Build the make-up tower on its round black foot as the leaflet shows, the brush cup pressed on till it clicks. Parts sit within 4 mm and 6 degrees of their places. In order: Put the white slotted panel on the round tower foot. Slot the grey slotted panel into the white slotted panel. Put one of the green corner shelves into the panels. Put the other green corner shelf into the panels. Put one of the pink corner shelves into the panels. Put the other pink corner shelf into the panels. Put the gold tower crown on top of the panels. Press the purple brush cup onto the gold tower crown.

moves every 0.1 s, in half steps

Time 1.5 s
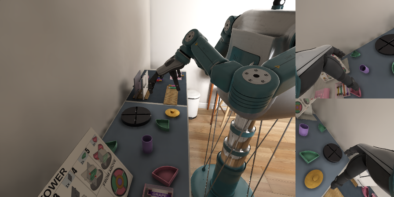C530 R534599489500600500400500492096t515488623i524605624m506606625e605596521 L517580407500600500600500508096t515512623i523394624m506394625e563548340

hold
hold
Ri501500500
Ri502500500m501500500
Rm502500500
Rm502500500
hold
Ri501500500
hold
hold
hold
Li501500500
Li502500500m501500500
Li502500500m502500500
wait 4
R499500504i500498501
R491502516500502500500t500505501i500491501m500494500
R482506534500504500500t500511501i500486501m500488500
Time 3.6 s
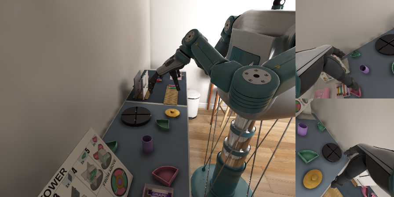C530 R533599491500600500400500493094t515491624i524598626m506603625e605596522 L517580407500600500600500508096t515512623i523394624m506394625e563548340

R470512553500506500500t500512501i500488500m500488500
R462514572500508500500t500513500i500490500m500488500
R454516584500510500500t500512500i500489500m500488500
R451516591500510500500t500512500i500489500m500488500
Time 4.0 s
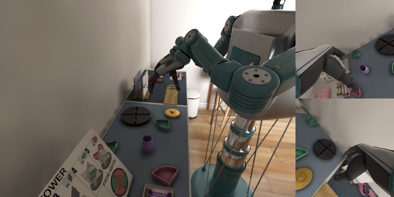C530 R524602506501600500400501499062t515507624i524583626m506586625e605593526 L517580407500600500600500508096t515512623i523394624m506394625e563548340

R449516593502510501500t500512500i500489500m500488500
R450516593501510503500t500511500i500488500m500488500
R450518593499510502500t500510500i500494500m500488500
R450518593500510500500t500509500i500494500m500495500
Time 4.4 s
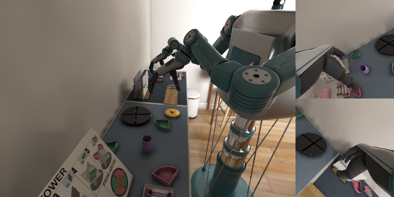C530 R513606526501600499400501506036t515520625i524572626m506571625e602589532 L517580407500600500600500508096t515512623i523394624m506394625e563548340

R449518593502512501500t500503500m500496500
R448516594502512501500i500498500m500499500
R449516593501510503500t500507499i499495499m500494499
R451516591501510503500t500502500i500500499m500499500
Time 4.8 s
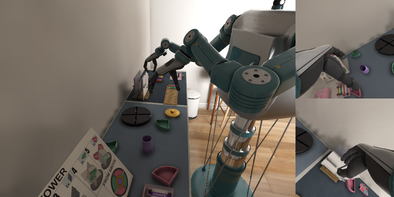C530 R502609546500600500401500514026t515526624i523567625m506567625e595584535 L517580407500600500600500508096t515512623i523394624m506394625e563548340

R455516584502510501500i500501500
R459514573502508501500
R469510555502506501500
R480506536502504501500
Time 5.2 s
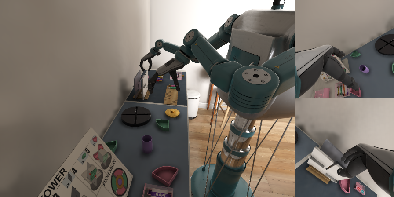C530 R495612560501600500402501519029t515525624i524569625m506569625e586578537 L517580407500600500600500508096t515512623i523394624m506394625e563548340

R490504518
R496502507
hold
hold
hold
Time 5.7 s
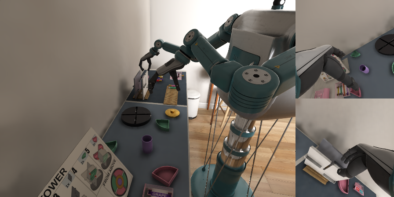C530 R494612562500600500402500519029t515525624i524569626m506569625e585577537 L517580407500600500600500508096t515512623i523394624m506394625e563548340

R499516496t500502500i500498500m500498500
R498532493t500507499i500497499m500497499
R500544494t500502500i500498500m500498500
R501546498t500503499i500498499m500498499
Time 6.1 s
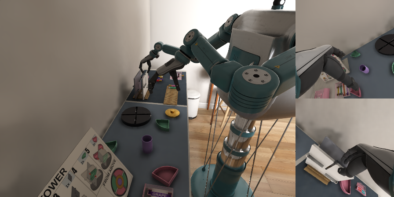C530 R493618561500600500402500519022t515529624i524567625m506566625e585578536 L517580407500600500600500508096t515512623i523394624m506394625e563548340

R500544500t501511497i499494499m500494498
R500534500t501500500i500501500m501500500
R500518500t500506499i500498500m500498500
R500506500t499495502i501501501m500501502
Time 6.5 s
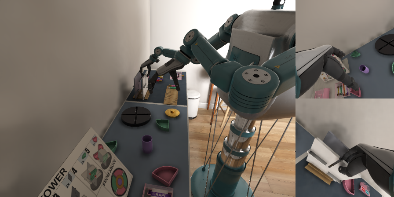C530 R493625561500600500402500519016t516533623i523565625m507564624e585580535 L517580407500600500600500508096t515512623i523394624m506394625e563548340

Rt500503500i500498500m500498500
Rt500497501i500500501m500499500
R500500500t500503500i500496500m500495500
Ri500496500
Ri500494500m500496501
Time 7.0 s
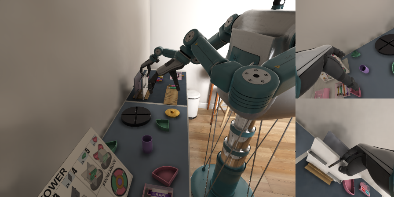C530 R493625561500600501402500519010t515535624i524561625m506560625e585580534 L517580407500600500600500508096t515512623i523394624m506394625e563548340

Rt500503500i500495500m500495500
Ri500495500m500495500
Rt500498501i500494500m500499500
Rt500499500i500497500m500499499
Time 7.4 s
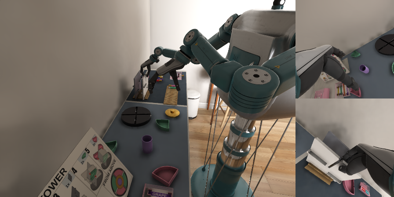C530 R493625561500600500402500519006t515535625i524556626m506556626e585580534 L517580407500600500600500508096t515512623i523394624m506394625e563548340

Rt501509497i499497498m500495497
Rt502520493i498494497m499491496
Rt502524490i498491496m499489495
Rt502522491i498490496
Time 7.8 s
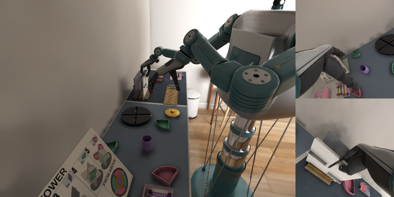C530 R493625561500600501402500519002t515537624i524555625m507555625e585580534 L517580407500600500600500508096t515512623i523394624m506394625e563548340

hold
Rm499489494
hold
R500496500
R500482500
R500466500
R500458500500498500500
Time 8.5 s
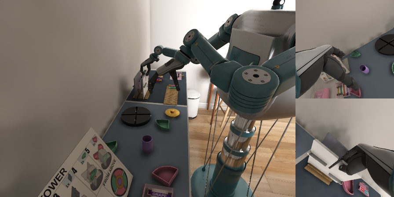C530 R493622561500600501402500519002t515537624i524555625m507555625e585579535 L517580407500600500600500508096t515512623i523394624m506394625e563548340

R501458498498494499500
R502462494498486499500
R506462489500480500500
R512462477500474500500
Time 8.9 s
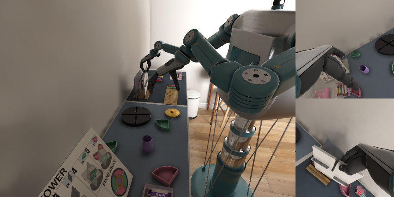C530 R494614560500600500401500510002t516537624i524555625m507554625e585577538 L517580407500600500600500508096t515512623i523394624m506394625e563548340

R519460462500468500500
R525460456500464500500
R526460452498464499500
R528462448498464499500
